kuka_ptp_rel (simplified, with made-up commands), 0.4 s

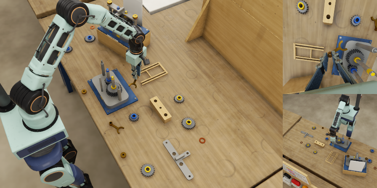R joints -21 44 -14 95 15 42 66, 550 100 123, 0 0 -100, -92 -40 0, 17. Torso joints 451. Base. Camera 86 -751 1301, 29 50 -81, 87 -50 0

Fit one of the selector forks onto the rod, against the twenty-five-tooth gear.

PTP_REL {A1 2.50, A2 -11.74, A3 8.37, A4 11.64, A5 -9.35, A6 -1.35, A7 -28.10}
GRIP(0.0)
